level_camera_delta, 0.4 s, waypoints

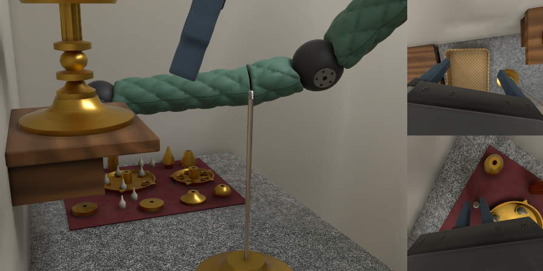R -298 406 1065, -31 94 14, 42 0 91, 21. L -13 50 410, -33 93 -13, -2 13 99, 110. Base. Camera 1205, 0 27 96, 100 0 0

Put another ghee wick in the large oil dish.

R500511500500500500500 L500500500 B500500500
